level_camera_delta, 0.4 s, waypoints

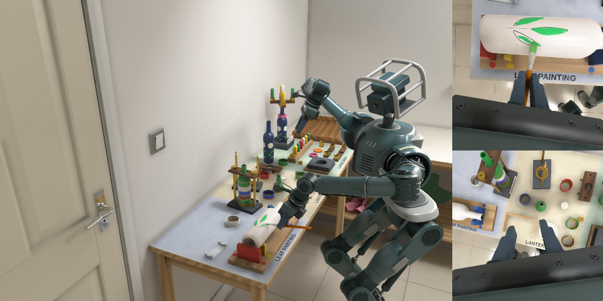R 300 625 1725, -43 90 5, 8 -1 100, 40. L 171 833 1278, -39 90 20, 61 9 79, 9. Base. Camera 1708, -1 38 92, 100 4 0

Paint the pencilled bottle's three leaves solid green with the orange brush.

R499500500500499501500 L482498486503501498491 B500500500
